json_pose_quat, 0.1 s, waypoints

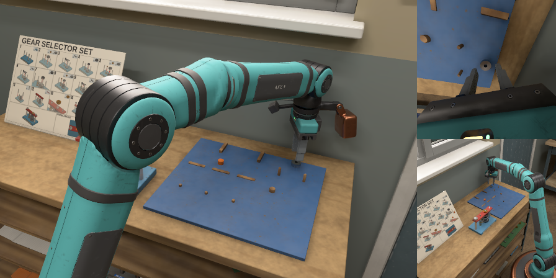R 674 -522 58, 0 0 -100, 99 11 0, 40. Base. Camera -205 -327 619, 85 6 -52, 9 -100 3
{"arm": {"position": [0.674, -0.522, 0.058], "rotation": [0.000, -0.666, -0.746, 0.002], "gripper": 0.040}, "base": [0.000, 0.000, 0.000]}

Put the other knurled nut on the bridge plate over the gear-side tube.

{"arm": {"position": [0.672, -0.522, 0.029], "rotation": [0.000, -0.671, -0.742, -0.002]}, "base": [0.001, 0.000, 0.000]}
